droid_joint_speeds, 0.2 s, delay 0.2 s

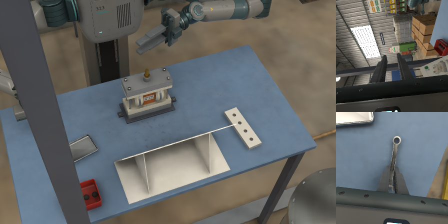R joints 104 82 -112 130 -94 83 -131, 411 -437 893, 0 0 -100, -3 -100 0, 13. L joints 97 48 -71 132 57 -23 140, 518 -27 1325, 35 -94 0, 0 0 -100, 30. Torso joints 673. Base. Camera 1532 -394 2420, -53 26 -81, 39 92 3

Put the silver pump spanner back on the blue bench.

[-0.01, -0.01, 0.00, -0.01, 0.00, -0.01, 0.00, 0.75, 0.00, 0.00, 0.00, 0.00, 0.00, 0.00, 0.00, 0.77, 0.000, 0.000, 0.000, 0.00]
